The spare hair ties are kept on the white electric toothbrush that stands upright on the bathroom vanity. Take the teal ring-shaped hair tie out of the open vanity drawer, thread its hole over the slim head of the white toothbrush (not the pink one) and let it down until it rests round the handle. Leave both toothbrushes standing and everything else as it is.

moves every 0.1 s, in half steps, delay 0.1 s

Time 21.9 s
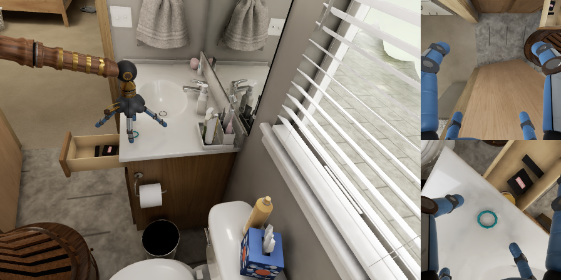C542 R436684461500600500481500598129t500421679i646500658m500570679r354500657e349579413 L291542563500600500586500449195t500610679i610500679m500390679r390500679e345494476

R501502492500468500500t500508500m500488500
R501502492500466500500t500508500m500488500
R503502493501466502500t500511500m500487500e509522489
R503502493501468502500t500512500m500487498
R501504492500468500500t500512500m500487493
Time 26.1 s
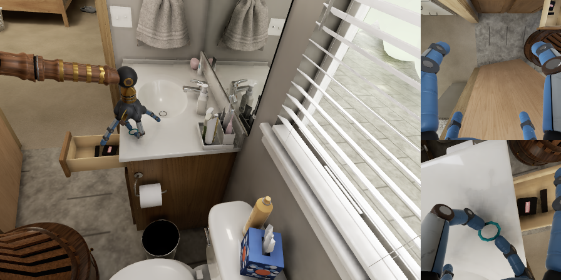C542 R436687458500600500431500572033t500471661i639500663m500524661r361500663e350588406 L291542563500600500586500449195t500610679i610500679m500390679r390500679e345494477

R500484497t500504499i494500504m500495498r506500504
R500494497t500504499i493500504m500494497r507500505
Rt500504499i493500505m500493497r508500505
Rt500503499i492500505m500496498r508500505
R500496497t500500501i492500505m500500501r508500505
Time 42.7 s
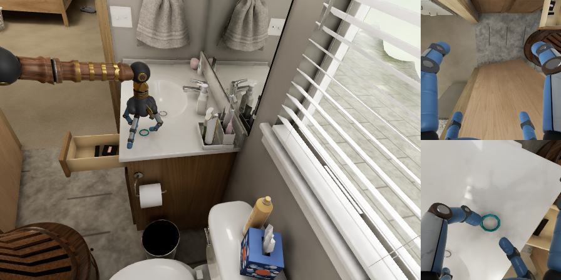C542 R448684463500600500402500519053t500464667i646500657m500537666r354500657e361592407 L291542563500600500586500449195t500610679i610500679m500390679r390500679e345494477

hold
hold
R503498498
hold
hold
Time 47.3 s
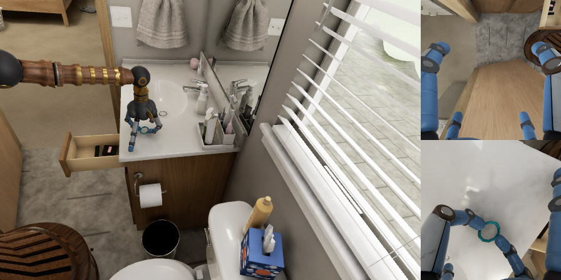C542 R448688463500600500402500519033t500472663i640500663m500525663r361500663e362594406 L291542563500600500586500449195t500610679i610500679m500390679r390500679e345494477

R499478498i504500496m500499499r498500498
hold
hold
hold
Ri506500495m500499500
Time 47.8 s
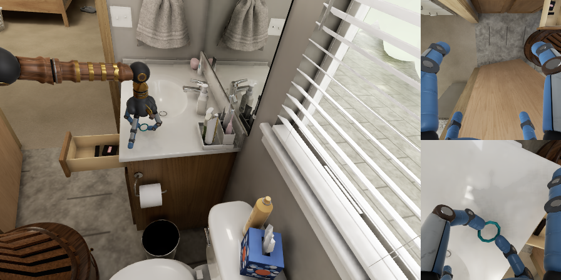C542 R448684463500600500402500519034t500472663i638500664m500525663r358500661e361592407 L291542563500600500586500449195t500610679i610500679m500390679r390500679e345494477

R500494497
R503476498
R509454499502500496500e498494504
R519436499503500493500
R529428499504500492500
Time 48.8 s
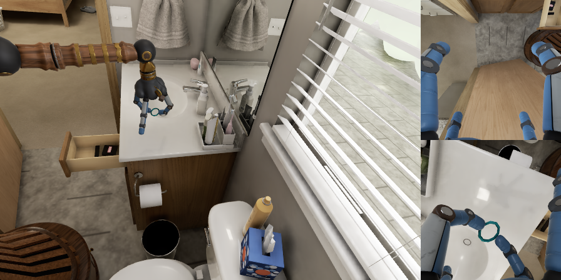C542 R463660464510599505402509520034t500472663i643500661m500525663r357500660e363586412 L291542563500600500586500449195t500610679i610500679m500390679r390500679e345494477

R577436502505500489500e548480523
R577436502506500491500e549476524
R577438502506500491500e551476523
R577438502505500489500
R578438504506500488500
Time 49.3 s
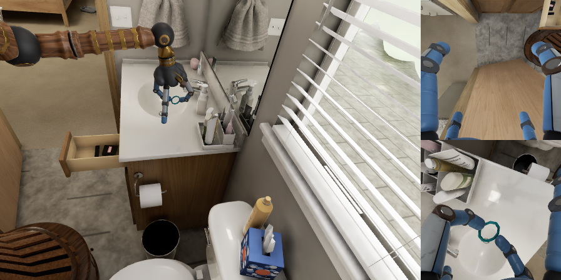C542 R485642466519598509403517520034t500472663i643500661m500525663r357500660e376581419 L291542563500600500586500449195t500610679i610500679m500390679r390500679e345494477

R581440504506500488500
R582444506505500489500
R585452506505500489500
R590464510506500488500
R594478512508500490500
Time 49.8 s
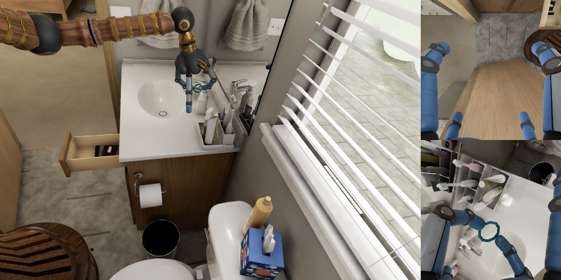C542 R508627469528595513405525521034t500472663i643500661m500525663r357500660e390572424 L291542563500600500586500449195t500610679i610500679m500390679r390500679e345494477

R594490515508500490500
R585500516506500488500
R571506514506500488500
R551506510506500491500
R536504506505500494500
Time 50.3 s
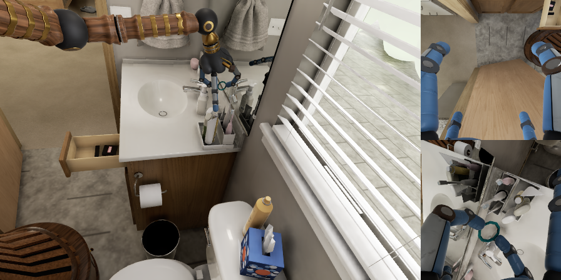C542 R532625474536592517408532522034t500472663i643500661m500525663r357500660e409567424 L291542563500600500586500449195t500610679i610500679m500390679r390500679e345494477

R517502503504500495500
hold
hold
hold
hold
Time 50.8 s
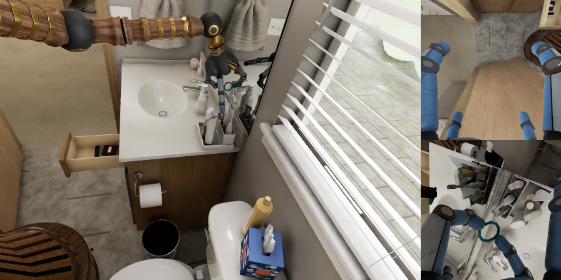C542 R537625475539590519409535523034t500472663i643500661m500525663r357500660e412567423 L291542563500600500586500449195t500610679i610500679m500390679r390500679e345494477

hold
R512500482e519506492
R521504468
R520510466
R513514476
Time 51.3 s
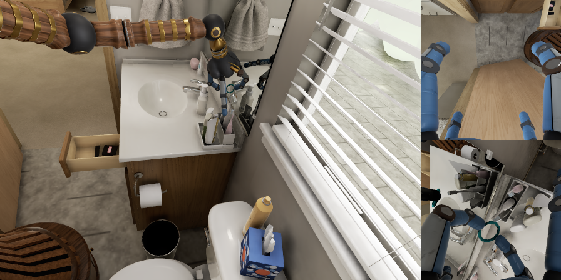C542 R540626471539590519409535523034t500472663i643500661m500525663r357500660e414569422 L291542563500600500586500449195t500610679i610500679m500390679r390500679e345494477

R507516485
R501520494
R499524498
R499530498
R499532496
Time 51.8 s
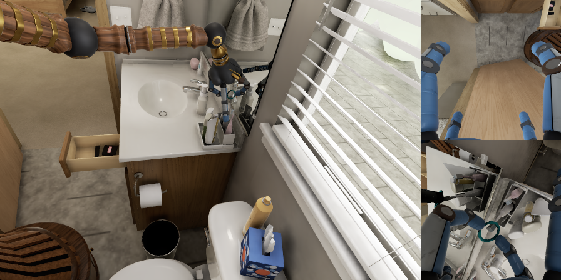C542 R541632469539590519409535523034t500472663i643500661m500525663r357500660e415571421 L291542563500600500586500449195t500610679i610500679m500390679r390500679e345494477

R499532496
R499530496
R499532498
R500544497
R502554496
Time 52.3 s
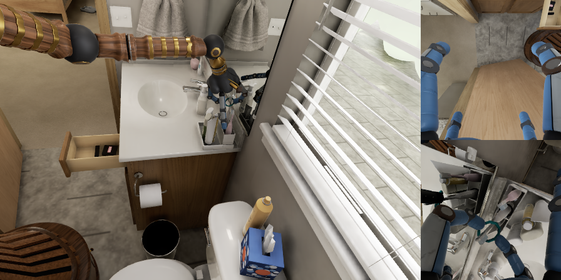C542 R542642469539590519409535523034t500472663i643500661m500525663r357500660e416574419 L291542563500600500586500449195t500610679i610500679m500390679r390500679e345494477

R504554495
R504546495
R501534494
R498522497
R498510497
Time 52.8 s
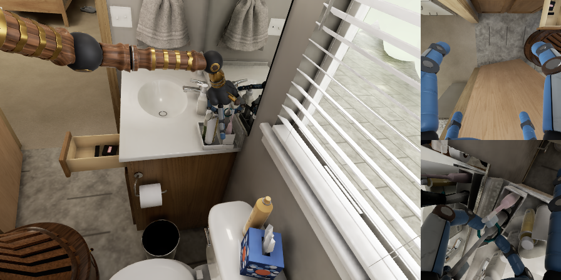C542 R542655469539590519409535523034t500472663i643500661m500526663r357500660e419578415 L291542563500600500586500449195t500610679i610500679m500390679r390500679e345494477

hold
hold
hold
hold
Ri501500500m500499500
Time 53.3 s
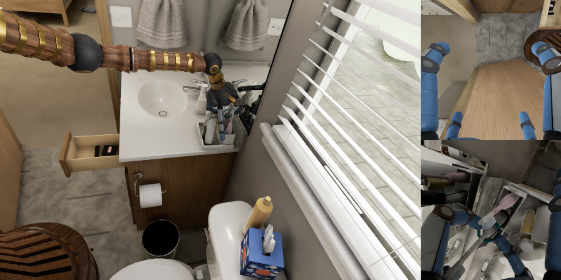C542 R542656469539590519409535523035t500471663i643500661m500526664r357500660e419579415 L291542563500600500586500449195t500610679i610500679m500390679r390500679e345494477

Rt500499500m500501500
Rt500498500
Rt500497500m500502500
Rt500495500i501500499m500507499r499500499
Rt500494504i502500498m500510503r498500498
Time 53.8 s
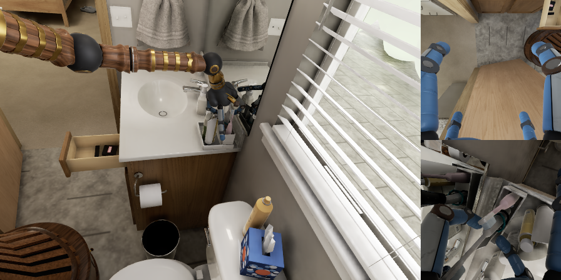C542 R542656469539590519409535523039t500469663i643500660m500527664r357500660e419579415 L291542563500600500586500449195t500610679i610500679m500390679r390500679e345494477

Rt500496502m500508503r497500498
Ri502500498
hold
Ri501500499
hold
hold
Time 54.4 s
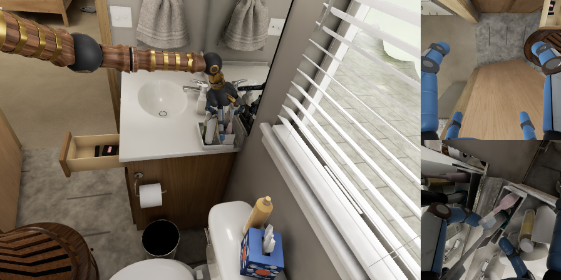C542 R542656469539590519409535523052t500464665i645500658m500536666r354500658e419579415 L291542563500600500586500449195t500610679i610500679m500390679r390500679e345494477

R499480498t500499501
R498458497
R498438497t500500501
R498426497e499478513
R498410497e502472516
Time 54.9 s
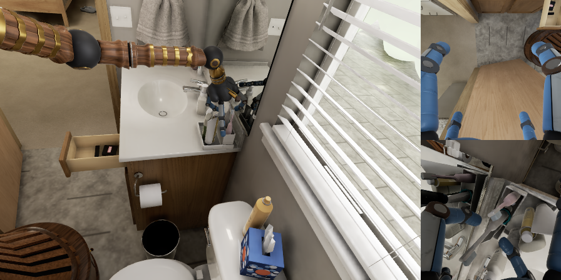C542 R542648469539590519409535523053t500464666i646500658m500536666r354500658e417576417 L291542563500600500586500449195t500610679i610500679m500390679r390500679e345494477

R495402496e501464519
R492396496
R484402494
R454428486
R422456479
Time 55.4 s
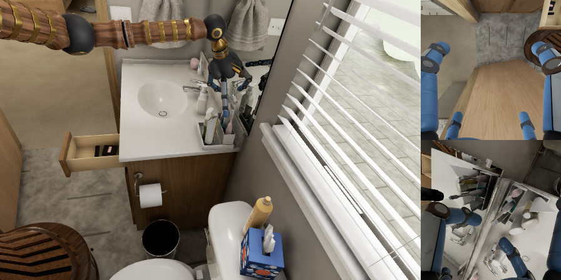C542 R540622468539590519409535523052t500464666i646500658m500536666r354500658e413568423 L291542563500600500586500449195t500610679i610500679m500390679r390500679e345494477

R410478476
R413486478
R427490480
R447496484
R473500490
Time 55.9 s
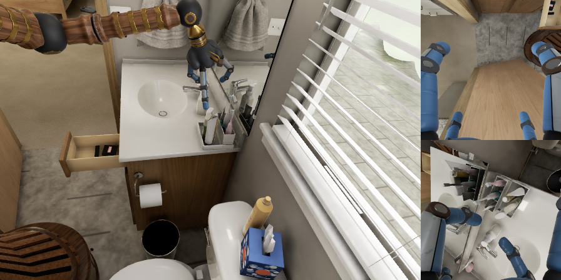C542 R518614463540589520409535523052t500464666i646500658m500536666r354500658e391572424 L291542563500600500586500449195t500610679i610500679m500390679r390500679e345494477

Re503506498
hold
R499500496
hold
hold
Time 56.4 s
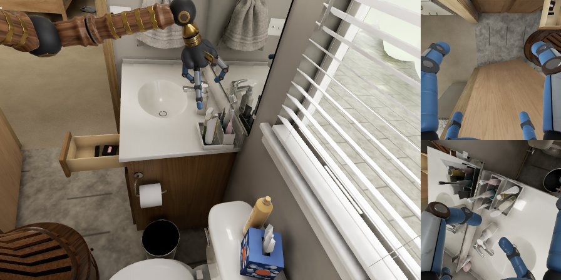C542 R515614462539590519409535523052t500464666i646500658m500536666r354500658e388574423 L291542564500600500586500449195t500610679i610500679m500390679r390500679e345494477

hold
hold
hold
hold
hold
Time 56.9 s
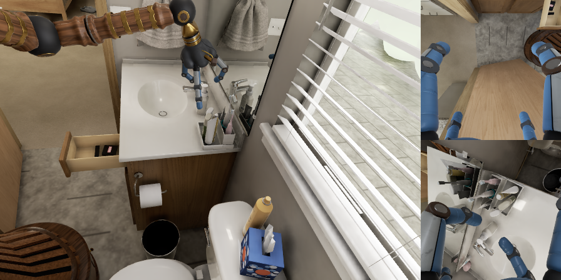C542 R514614462539590519409535523052t500464666i646500658m500536666r354500658e388574423 L291542563500600500586500449195t500610679i610500679m500390679r390500679e345494477

hold
hold
hold
hold
hold
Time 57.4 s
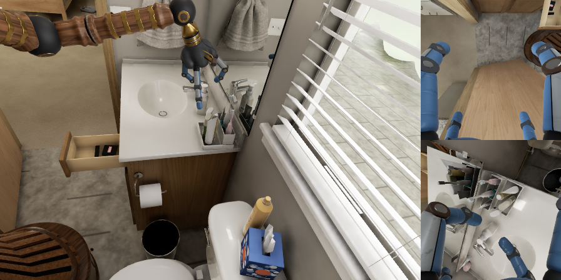C542 R514614462539590519409535523052t500464666i646500658m500536666r354500658e388574423 L291542563500600500586500449195t500610679i610500679m500390679r390500679e345494477

done
